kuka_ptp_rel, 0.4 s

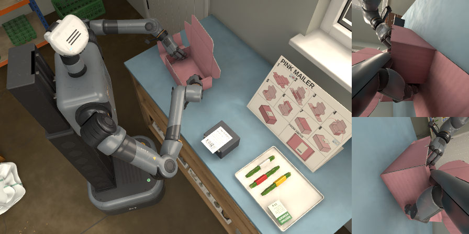R joints 36 31 -57 107 48 -46 -46, 525 89 29, 51 18 -84, -23 97 8, 5, tips 15 36 121, 24 57 123, 6 57 123, -14 58 121. L joints -17 59 3 118 97 -46 -94, 487 322 26, 60 -6 -80, -9 99 -14, 0, tips 18 -38 123, 24 -52 125, 6 -54 124, -13 -55 120. Torso joints 566. Base. Camera 280 -788 1288, 6 51 -86, 97 -24 -7

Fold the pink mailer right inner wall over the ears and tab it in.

R: PTP_REL {A1 -0.10, A2 0.11, A3 -0.06, A4 -0.04, A5 0.06, A6 0.19, A7 -0.13}
R: GRIP(0.0)
R: SET_thumb({thumb_x -0.8, thumb_y -5.3, thumb_z 2.2})
R: SET_index({index_x 0.0, index_y 4.3, index_z 1.2})
R: SET_middle({middle_x 0.0, middle_y 1.9, middle_z 1.7})
R: SET_ring({ring_x 0.1, ring_y 1.2, ring_z 0.6})
L: PTP_REL {A1 0.25, A2 0.00, A3 -0.40, A4 0.11, A5 -0.39, A6 0.22, A7 0.38}
L: SET_thumb({thumb_x -0.1, thumb_y 2.4, thumb_z 1.1})
L: SET_index({index_x 0.0, index_y -1.0, index_z 1.2})
L: SET_middle({middle_x 0.0, middle_y -1.2, middle_z -0.7})
SET_base({forward 0.0, left 0.0, turn_left 0.06})
